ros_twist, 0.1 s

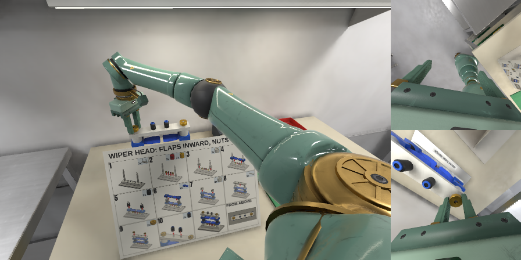R 614 -309 209, 0 1 -100, -29 96 0, 28. L 425 304 401, 0 0 -100, 0 -100 0, 110. Base. Head -49 35. Camera 106 -66 568, 54 -61 -58, -75 -66 0

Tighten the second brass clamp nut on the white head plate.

right_twist: {linear: {x: 0.000, y: 0.000, z: 0.000}, angular: {x: 0.00, y: 0.01, z: -0.64}}
right_gripper: {position: 0.000}
left_twist: {linear: {x: 0.000, y: 0.000, z: 0.000}, angular: {x: 0.00, y: 0.00, z: 0.00}}
left_gripper: {position: 0.110}
cmd_vel: {linear: {x: 0.000, y: 0.000}, angular: {z: 0.00}}
head: {pan: 0.00, tilt: 0.00}
